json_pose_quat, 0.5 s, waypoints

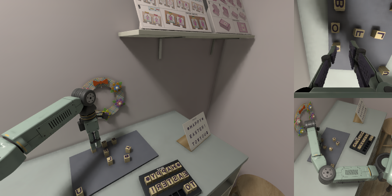R 766 -71 78, -1 0 -100, -99 -11 1, 31. Base. Camera 235 -48 531, 78 -48 -41, -52 -85 0
{"arm": {"position": [0.766, -0.071, 0.078], "rotation": [0.004, 0.745, -0.667, -0.001], "gripper": 0.031}, "base": [0.000, 0.000, 0.000]}

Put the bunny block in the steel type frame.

{"arm": {"position": [0.784, -0.059, 0.067], "rotation": [0.001, 0.749, -0.663, -0.001]}}
